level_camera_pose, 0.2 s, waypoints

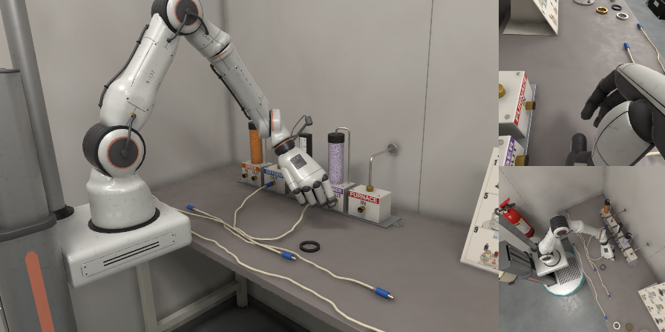R 203 471 1155, 37 89 26, 33 14 -93, 13, tips 24 42 154, 25 91 156, 9 62 105, -14 57 94, -30 56 85. Base. Camera 549, -2 29 96, 100 5 0
R551618539537589526533514407013t500500500i500500500m500500500r500500500l500500500 B500500500

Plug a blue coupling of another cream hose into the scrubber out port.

R552618527540590517518511402013i499500500
